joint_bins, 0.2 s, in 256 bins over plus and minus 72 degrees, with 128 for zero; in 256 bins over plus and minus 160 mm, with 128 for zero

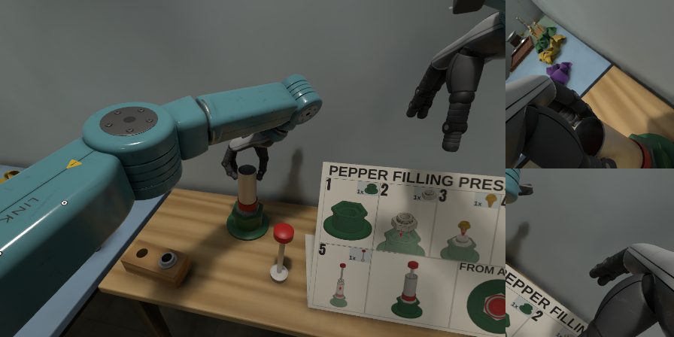R joints 113 32 -56 97 69 -111 55, 543 -162 372, 0 0 -100, 100 0 0, 96, tips 15 -12 123, 21 106 124, 4 106 125. L joints 110 -1 -98 44 73 -114 126, 629 136 178, 1 0 -100, -4 -100 0, 44, tips 15 -17 125, 22 -76 125, 4 -75 126. Torso joints 226. Base. Camera 189 20 498, 81 19 -56, 23 -97 0

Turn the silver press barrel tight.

128 128 128 128 128 128 128 255 128 128 128 128 128 128 128 128 128 128 128 128 128 128 128 128 70 130 112 124 127 139 126 129 132 126 128 128 128 128
